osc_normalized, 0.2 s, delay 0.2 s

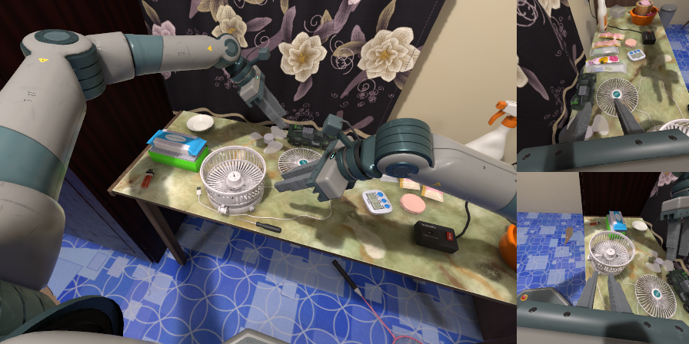R 484 72 185, 17 66 -73, 97 -24 0, 24. L 756 143 158, 15 -61 -78, -97 -24 0, 54. Base. Head 17 48. Camera 131 24 614, 63 20 -75, 30 -95 0

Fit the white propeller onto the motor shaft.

[0.000, 0.000, 0.000, 0.000, 0.000, 0.000, 0.62, 0.095, 0.088, -0.203, 0.017, 0.007, -0.006, 0.16, 0.000, 0.000, 0.000, 0.000, 0.000]
